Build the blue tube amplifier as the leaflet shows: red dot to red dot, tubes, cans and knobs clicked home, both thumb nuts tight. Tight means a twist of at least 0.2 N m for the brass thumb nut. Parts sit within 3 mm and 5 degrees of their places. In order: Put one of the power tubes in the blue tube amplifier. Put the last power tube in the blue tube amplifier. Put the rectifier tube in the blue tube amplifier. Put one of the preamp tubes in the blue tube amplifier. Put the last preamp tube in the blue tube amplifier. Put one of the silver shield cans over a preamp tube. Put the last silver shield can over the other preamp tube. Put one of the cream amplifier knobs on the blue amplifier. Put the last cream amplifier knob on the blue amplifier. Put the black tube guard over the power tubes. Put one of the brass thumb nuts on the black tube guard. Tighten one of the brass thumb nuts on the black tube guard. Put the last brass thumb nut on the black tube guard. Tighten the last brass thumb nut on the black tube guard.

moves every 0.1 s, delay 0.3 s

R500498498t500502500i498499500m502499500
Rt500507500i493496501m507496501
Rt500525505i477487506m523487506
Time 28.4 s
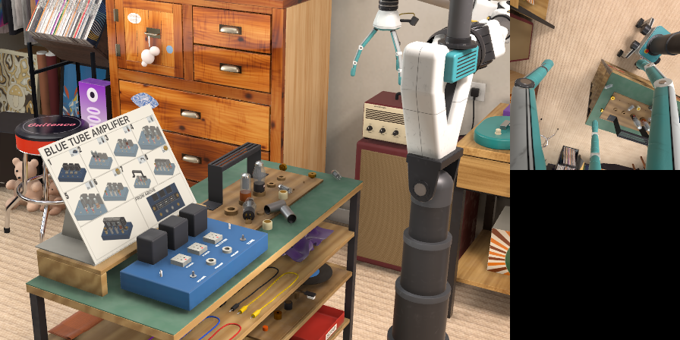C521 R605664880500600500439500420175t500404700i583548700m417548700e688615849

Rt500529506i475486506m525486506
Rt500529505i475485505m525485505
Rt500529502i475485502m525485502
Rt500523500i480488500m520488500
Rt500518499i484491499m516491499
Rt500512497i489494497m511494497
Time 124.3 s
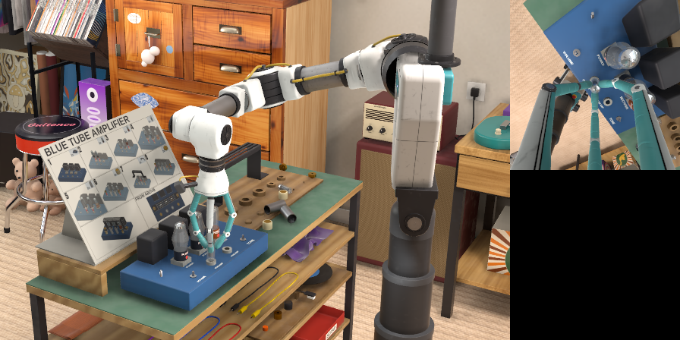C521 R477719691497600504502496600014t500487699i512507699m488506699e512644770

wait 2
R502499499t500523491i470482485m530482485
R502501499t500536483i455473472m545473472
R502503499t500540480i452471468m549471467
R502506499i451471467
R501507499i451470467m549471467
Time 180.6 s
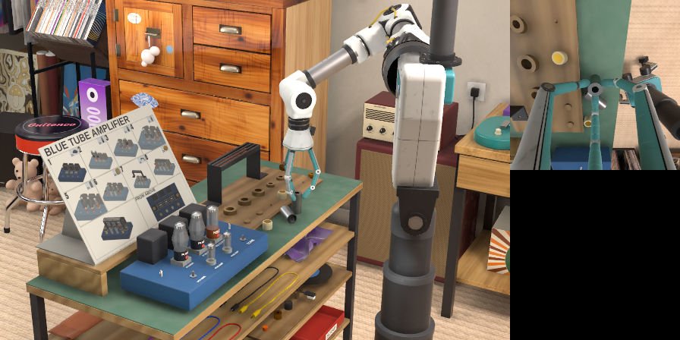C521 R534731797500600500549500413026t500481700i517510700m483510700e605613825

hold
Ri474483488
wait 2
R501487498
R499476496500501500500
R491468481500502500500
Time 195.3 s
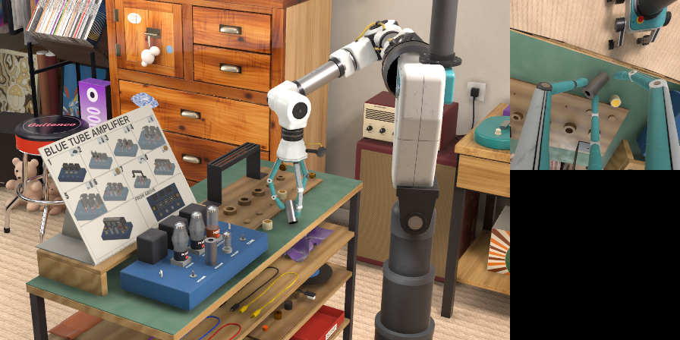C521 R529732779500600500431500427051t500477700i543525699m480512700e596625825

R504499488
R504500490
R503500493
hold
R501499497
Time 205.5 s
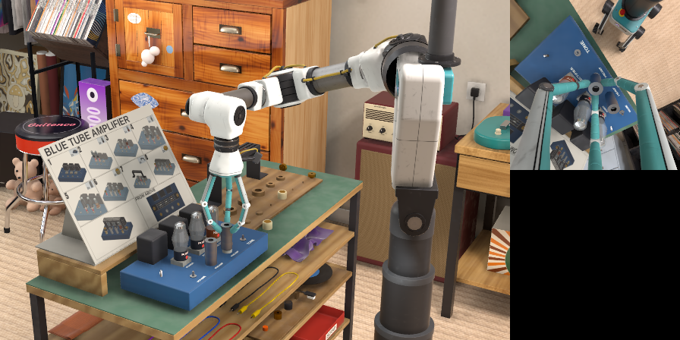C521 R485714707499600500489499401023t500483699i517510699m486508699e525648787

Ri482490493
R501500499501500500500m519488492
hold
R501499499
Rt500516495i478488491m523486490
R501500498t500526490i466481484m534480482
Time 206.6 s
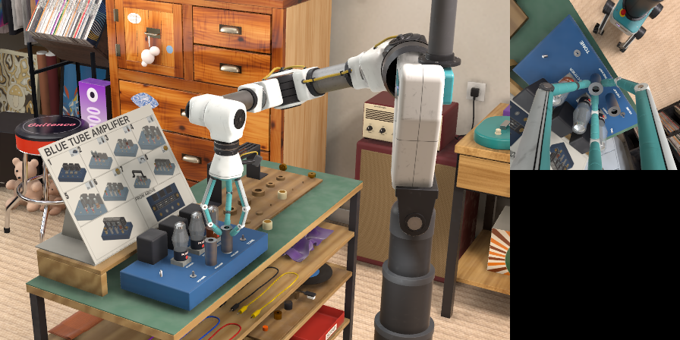C521 R485716707499600500489500401022t500484698i516510698m486508699e525649786

R501513499t500536484i454474474m546473472
R501515499t500540482i450471470m551471467
Rt500541480i451472471m550471468
R500514499
hold
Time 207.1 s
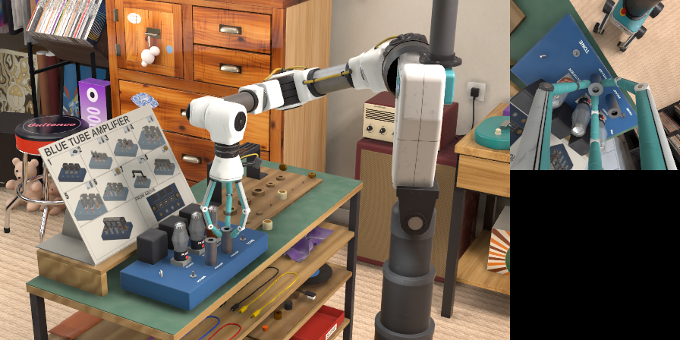C521 R486718707498600500490500401021t500484698i516509698m487507698e525650786

hold
R501507499
R501501499
R501498499
R501495499
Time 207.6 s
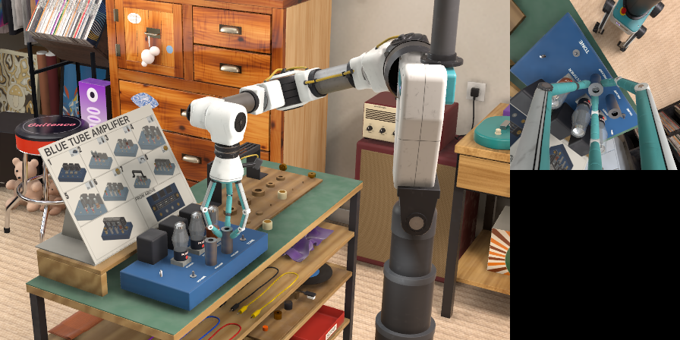C521 R486718707498600500489500401021t500484697i516509698m487508698e525650786

R501495499
hold
Rt500537484i455474474m546473472
Rt500540481i450471470m550471468
hold
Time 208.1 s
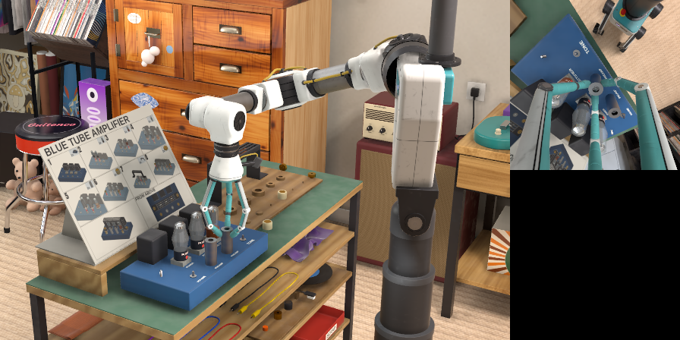C521 R486717707499600500489500401021t500484697i516510698m487508698e525650786

hold
R501496499500500500500t500521492i473484488m527484487
Rt500500501i499500500m500500501
Rt500499500i501500500m499500500
Rt500499500i501501500m499501500
Rt500499499i501500499m499501499
Rt500498499i501501499m498501499
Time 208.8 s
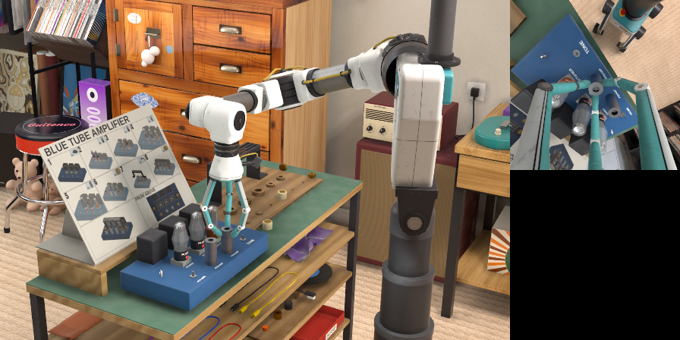C521 R486717707499600500489500401023t500483698i517510699m486508699e526650786

Rt500493501i504502500m493504500
Rt500493502i504503501
Ri503502501
hold
Rm499500500
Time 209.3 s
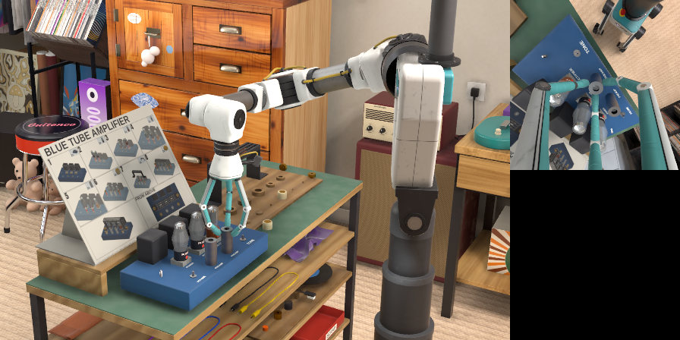C521 R485716707499600500489500401031t500479697i520512698m482511699e525650786

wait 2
R501487498t500499500m499500500
R502475501
R506467514
R512469531
R519482551
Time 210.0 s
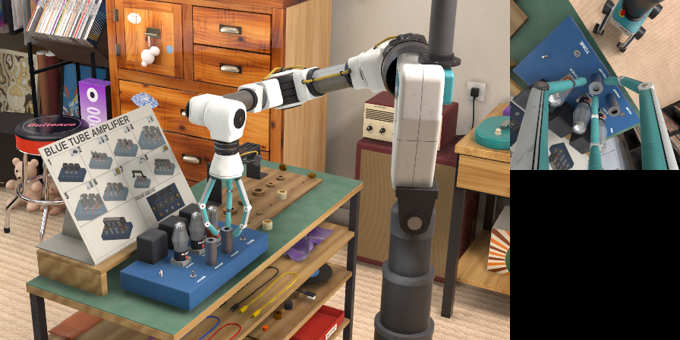C521 R486714707499600500489500401041t500473699i523514699m477513699e525648786

R525497566e552485554
R528508575
R529512579
R530513579
R530514579
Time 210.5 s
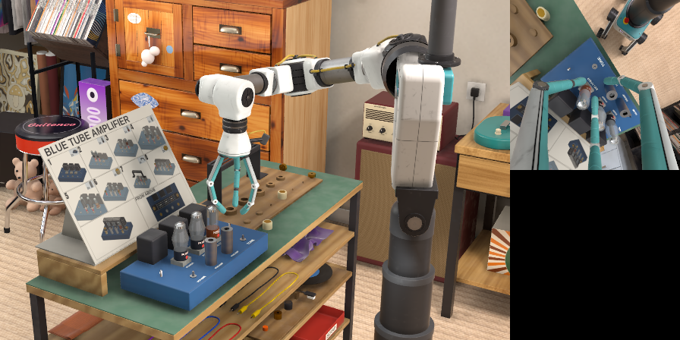C521 R492708727499600500489500401041t500473699i523514699m477513699e539643802

R530514579501500499500
R530514579
R529514579
R529514579
R529513579
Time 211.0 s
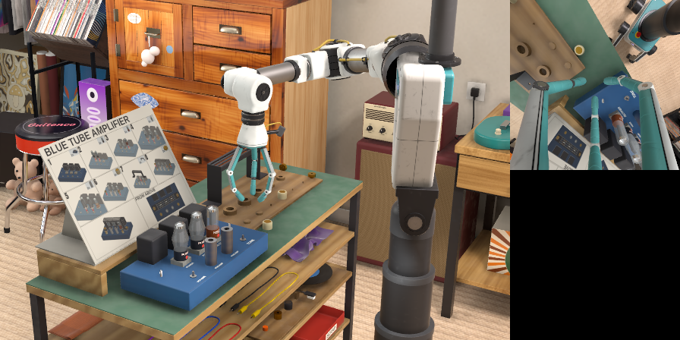C521 R504714759499600500489500401041t500473699i523514699m477513699e568635820

R529513579
R529514580
R529514580
R529513578
R527513572
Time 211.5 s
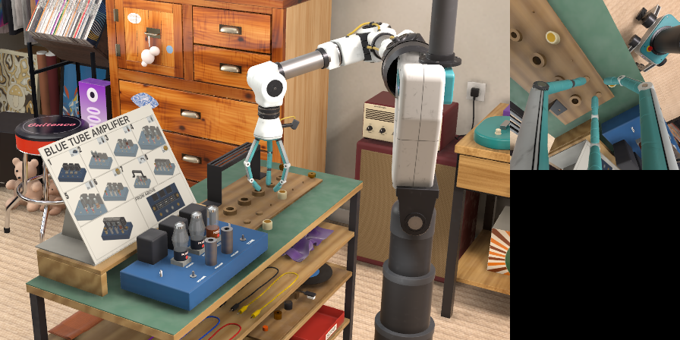C521 R515720791500600500489500401041t500473699i523514699m477513699e593623825

R520516553
R513518533
R506514515
hold
hold
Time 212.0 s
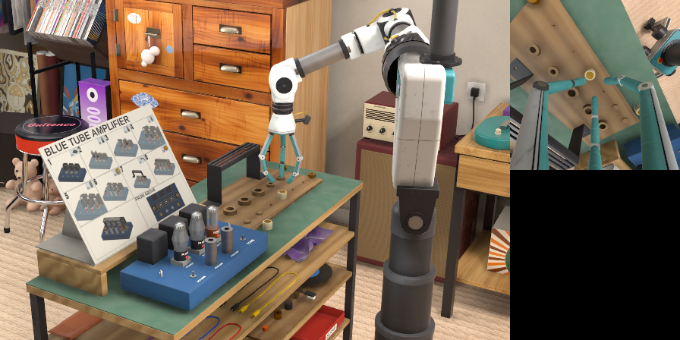C521 R524727817500600500489500401041t500473699i523514699m477513699e604616825

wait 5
R500498498
hold
hold
hold
R501509498
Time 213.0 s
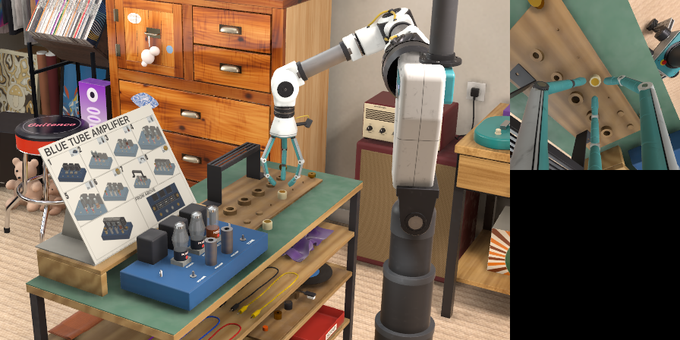C521 R524729818500600500489500401041t500473699i523514699m477513699e604616825

R501519498500500499500
R501526499
R501525499
R501518499
hold
hold
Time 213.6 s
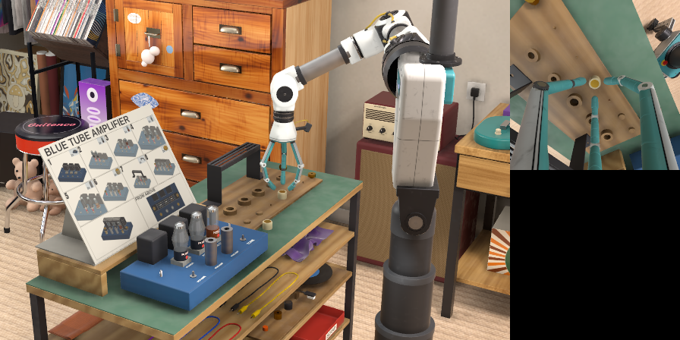C521 R524735818501600500489500401041t500473699i523514699m477513699e601619825

hold
hold
hold
Rt500505500i496498500m504498500
hold
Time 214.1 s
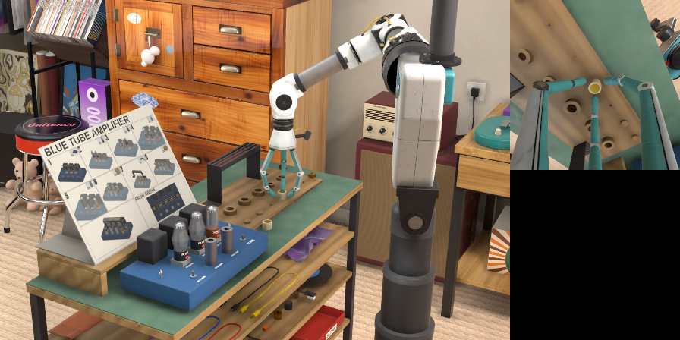C521 R524738818501600500489500401041t500473699i523514699m477513699e600620825

Rt500505500i496498500
Rt500505500i496498500m504498500
Rt500505500i497498500m504498500
Rt500505500i497498500
Rt500499500i496498500m504498500
Rt500499500i501500500m504498500
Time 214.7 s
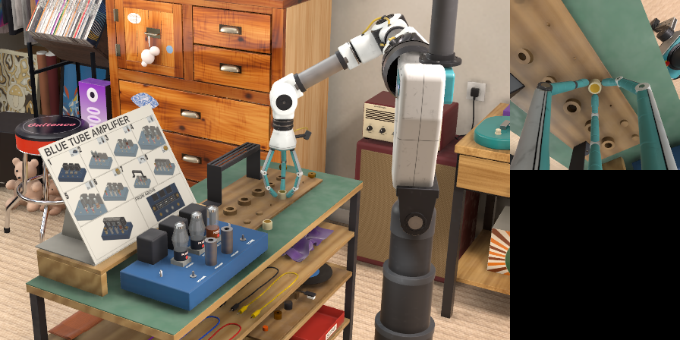C521 R524738818501600500489500401027t500481699i517511699m482510699e600620825

Rt500508498i493495498m508495498
Rt500516495i483490493m516491493
Rt500518494i478488492m520489492
Rt500514495i483490493m516491493
Rt500513496
Ri482489493m516490493
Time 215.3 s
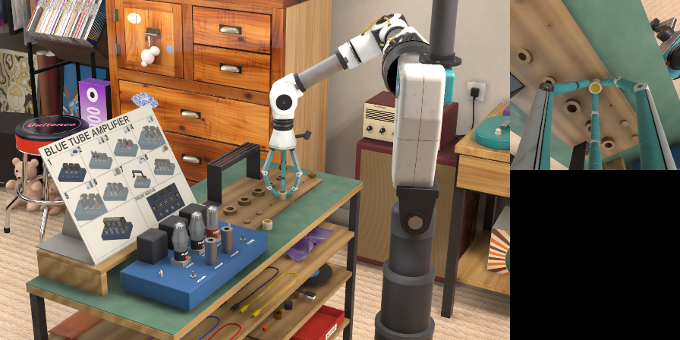C521 R524738818501600500489500401023t500483699i516510699m485509699e600620825

Rm517490493
Rt500514496i481489493
Rm518490493
Rt500515495i480489492
Ri480488492m519489492
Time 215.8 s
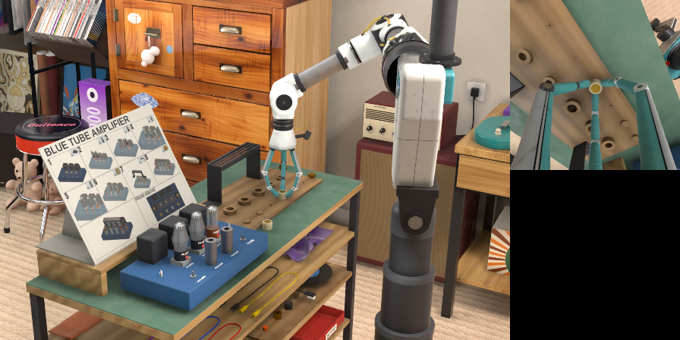C521 R524738818501600500489500401022t500483699i516510699m486509699e600620825

R501492498i479488492m520489492
R501480498t500516495
R500462496i478487491m521489491
R498445492
R493440479499500500500t500517494i477487490m522488491
R485447459
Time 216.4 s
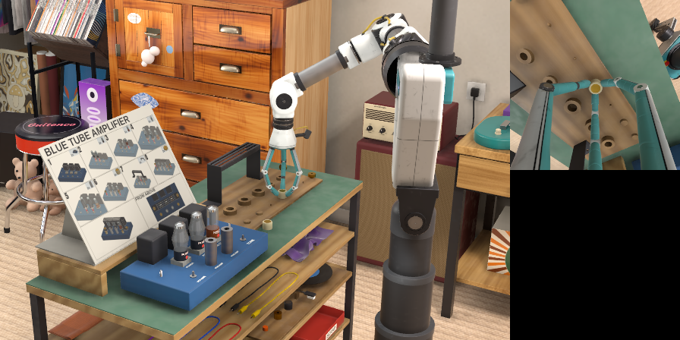C521 R524736818501600500489500401022t500483699i516510699m486509699e602618825

R477460441i476486490
R472472428t500517494m523487490
R470480423e457527500
R469485421e450527498
R469486421
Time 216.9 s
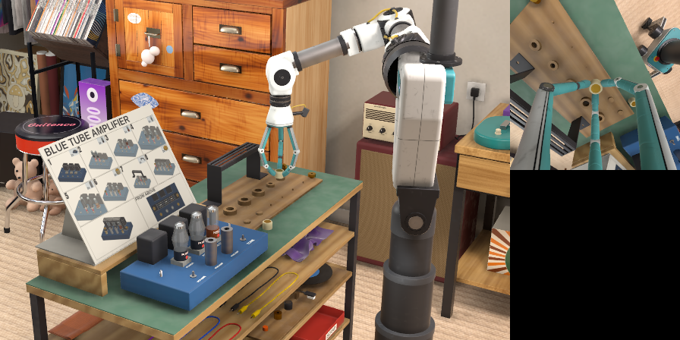C521 R519716805500600499489499401022t500484699i516510699m486509699e600618825

R469486420
R469486420499500500500
R469486420
R469487421
R470487421i475486489m524488490
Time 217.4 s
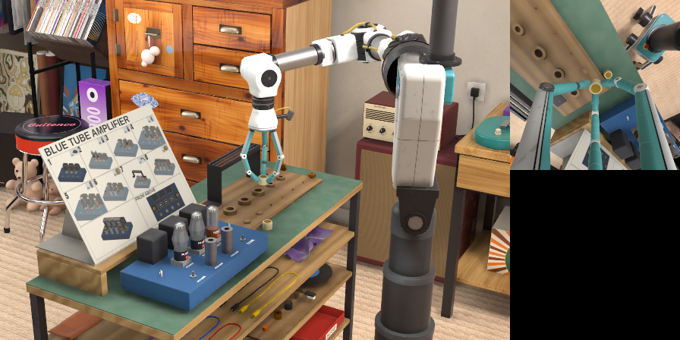C521 R506710774501600499489499401022t500484699i516510699m486509699e576630823

R470487420
R470487420
R469487420e433511454
R469487420
R470486420
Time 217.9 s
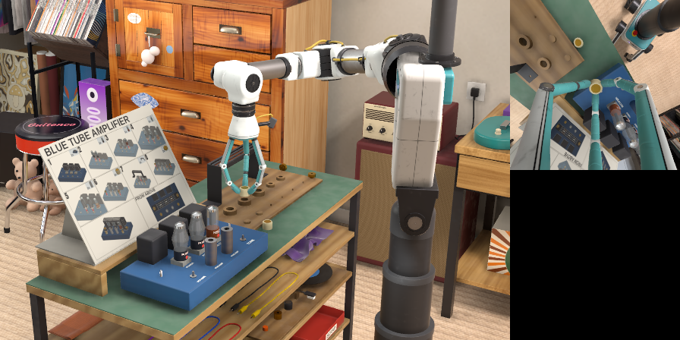C521 R495706746501600499489499401022t500484698i516510699m486509699e553638813

R470486420499500501500
R470487421
R470487421
R470490422
R471494424
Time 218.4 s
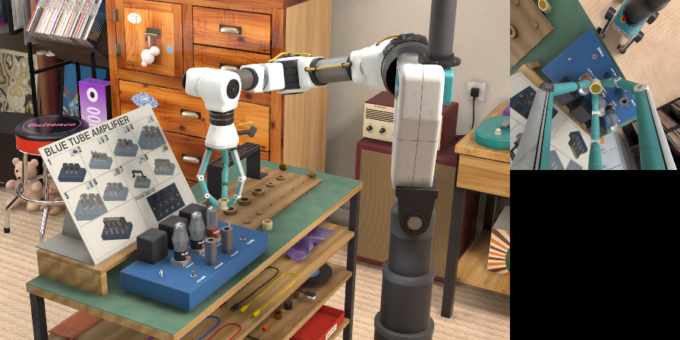C521 R482701715501600498489499401022t500484698i516510699m486509699e526642791

R475505433
R480519446
R487532463
R493540480499500501500
R498542491
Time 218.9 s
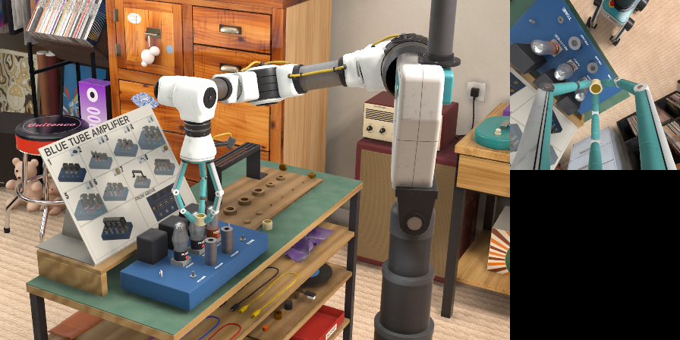C521 R470699685501600498489498401022t500484698i516510699m486509699e509641764

R500539497
R501530499
R501517499i475487489m524489490
hold
hold
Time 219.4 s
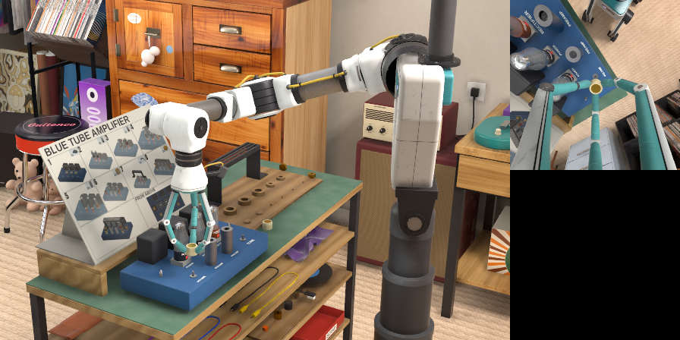C521 R467715675501600497489497401022t500484698i516510699m486509699e509649756

hold
hold
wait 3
R502499499
hold
hold
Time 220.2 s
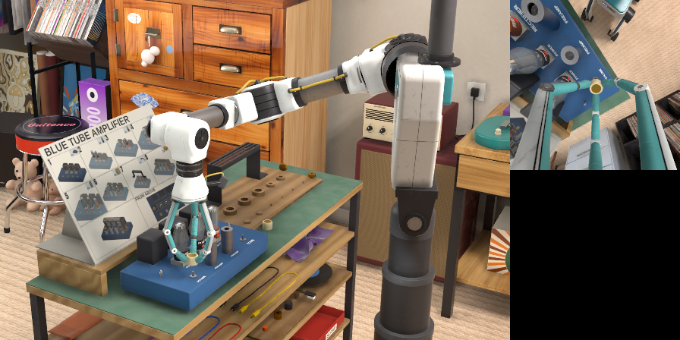C521 R467718675500600497489497401022t500484698i516511699m486510699e509650756

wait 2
R501501499
R501504500499500501500t500515495i474487489
R501510500
R501514500
R501515499
R501514499
hold
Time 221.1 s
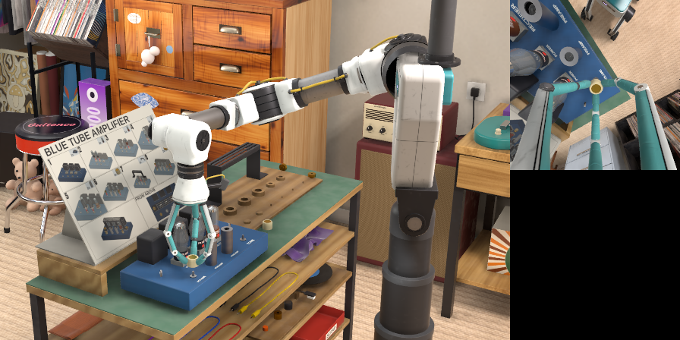C521 R467720676500600496489496401022t500484698i516511699m486510699e510650756

hold
R501502499
hold
hold
hold
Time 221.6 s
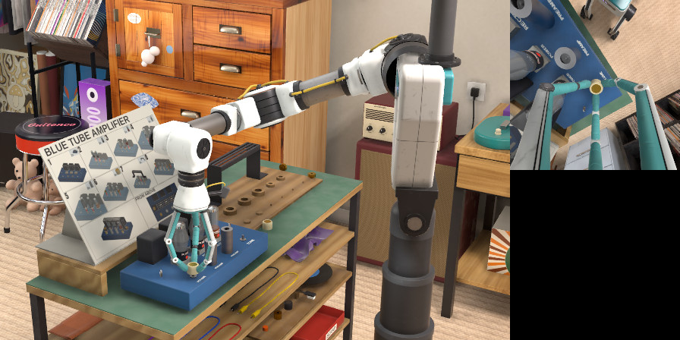C521 R467724675499600496489496401022t500484698i516511699m486510699e510653756

R501502499t500518494i468484485m528486487
R501505499t500524491i461480480m535482482
R501507499t500525491i460480480m536481482
R501508499t500525490i460479479m537481481
R501509499
R501511499i462479481m537482482
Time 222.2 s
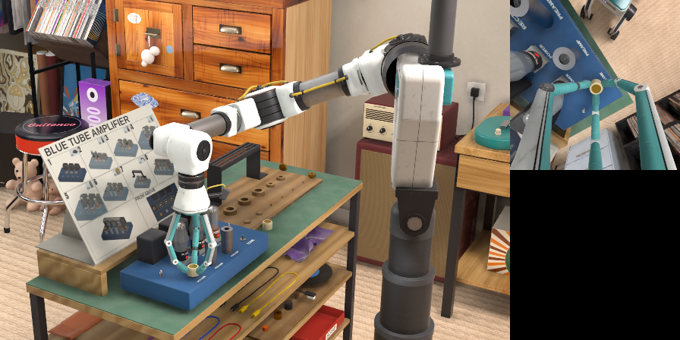C521 R467725675499600496489496401021t500485698i515511699m486510699e511653756

R501512500t500524491i461478480m537482481
R501513500
R501514500i463478481m537481482
Rt500527489i466477483m533478483
hold
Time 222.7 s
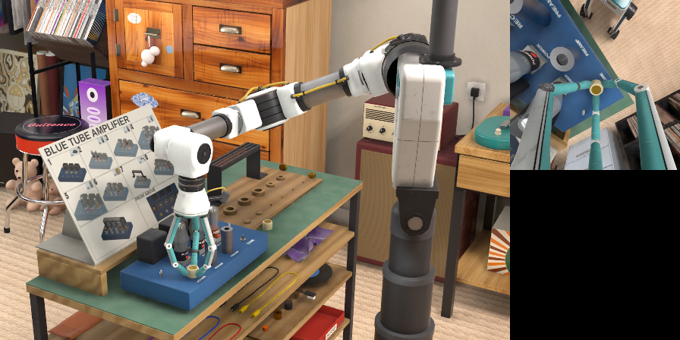C521 R467727675499600496489495401020t500486697i514512698m487510698e511654756

hold
R501507500
R501502500
R501499500
R501496500
R501496500
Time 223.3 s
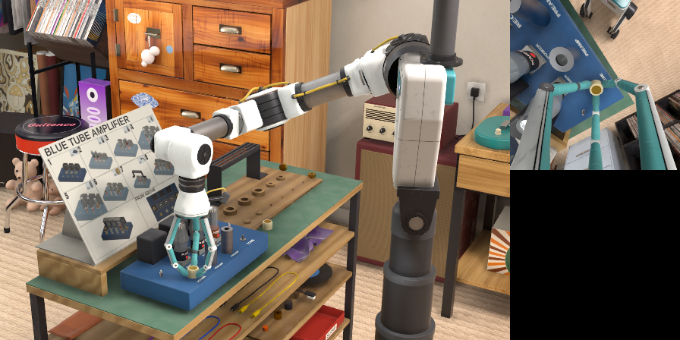C521 R467727675499600495489495401020t500486697i515511698m487510698e511654756

hold
hold
Rt500520492i473483488m526484488
Rt500507498i490494497m509494497
Rt500499500i501500500m499500500
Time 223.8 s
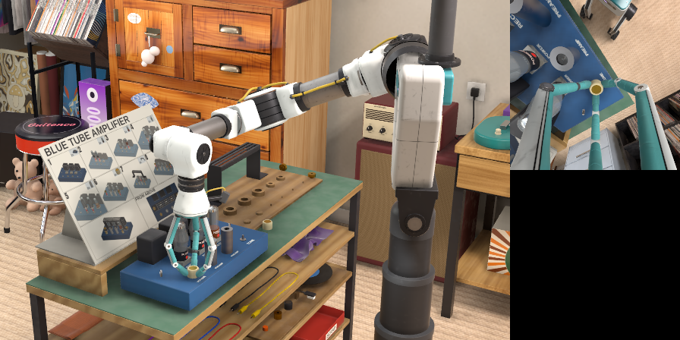C521 R467727675499600496489496401020t500486697i515511699m487510698e511654756

Rt500499500i501500500m499500500
Rt500498500i501500500m499500500
Rt500498500i501500500m499500500
Rt500495500i503501500m495502500
Rt500493501i505501500m493502500
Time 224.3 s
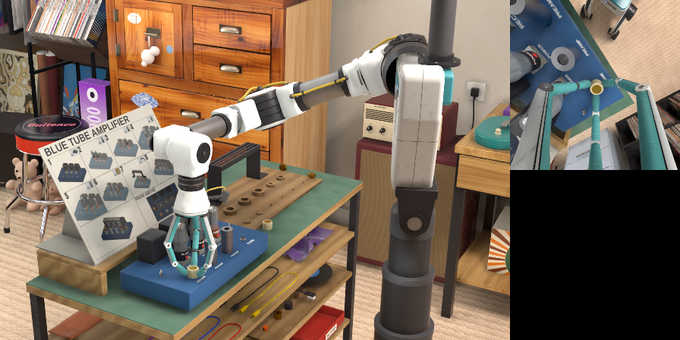C521 R467726676499600496489496401025t500484698i518513699m484511699e511654756

Rt500494501m495502500
Rt500496501i502499500
R501499498t500498501i500499500
Rm499500501
hold
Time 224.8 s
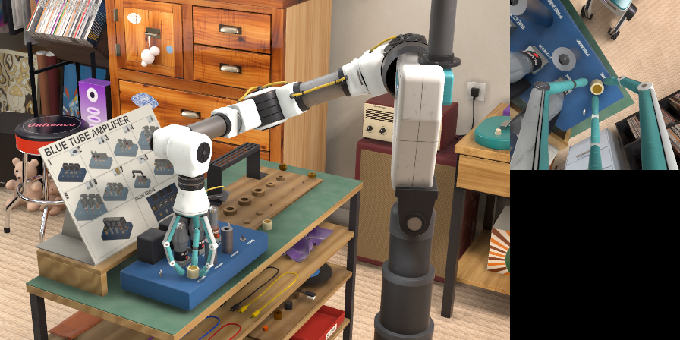C521 R467726676499600496489496401039t500474699i523513699m478514699e511654756

Rt500499500
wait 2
R501487499t500499500i501500500m499500500
R501472500
R501452500
R504439504501499500500
R512439520501498500500
R521449539
R530469559501498500500
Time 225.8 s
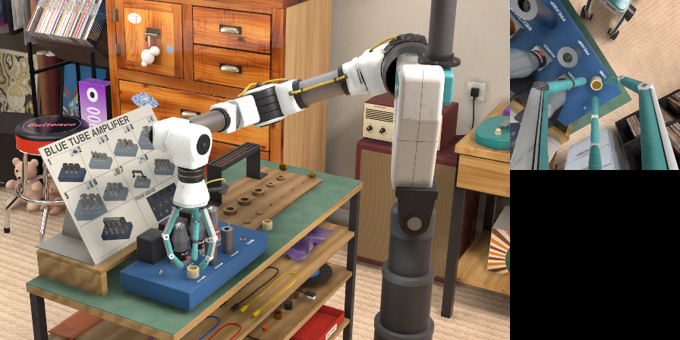C521 R467717676499600496489496401042t500473700i523513700m476514700e509649757

R535487570501498499500
R538500575501498499500
R539507576
R539510576501498499500
R539511576
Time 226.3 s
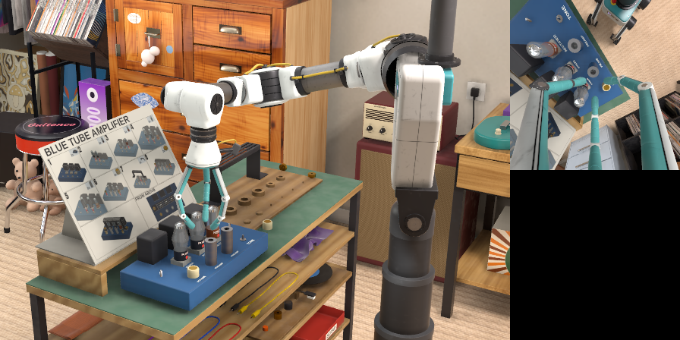C521 R476702695499600497492497400042t500473700i523513700m476514700e517644779

R539511576502498499500
R539511576e569486558
R539511575
R539511575501499500500
R539512575501498500500
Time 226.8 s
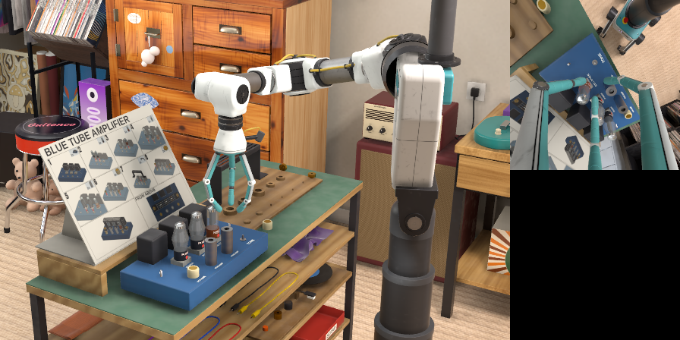C521 R491707726499600498494498400042t500473700i523513700m476514700e541642804

R537512574
R534518568501498499500
R530525558
R521535540501499499500
R512541522502499500500
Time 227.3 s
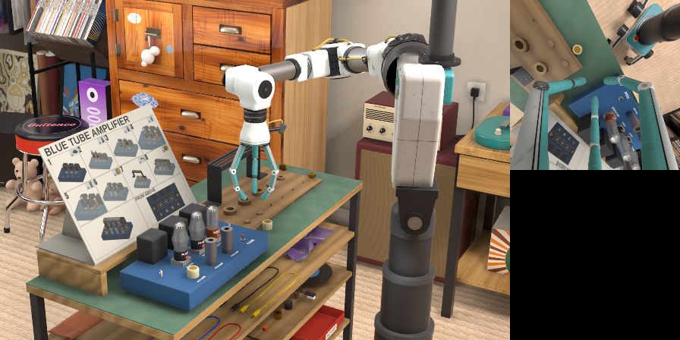C521 R504711753499600499496498400042t500473700i523513700m476514700e565636819

R506541509
R502536502
R501524500
hold
hold
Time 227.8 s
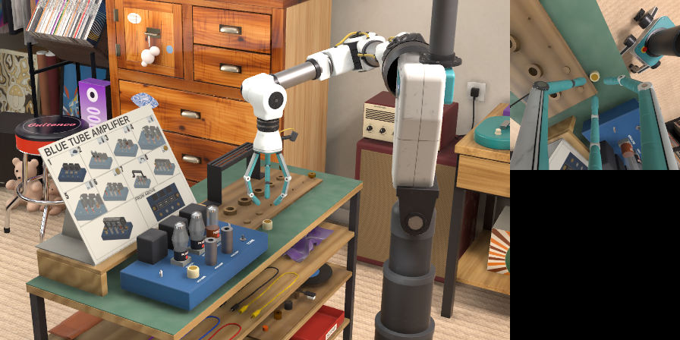C521 R512726770500600500498500400042t500473700i523513700m476514700e580634823

R501500498
hold
hold
hold
R501509499
R501519498
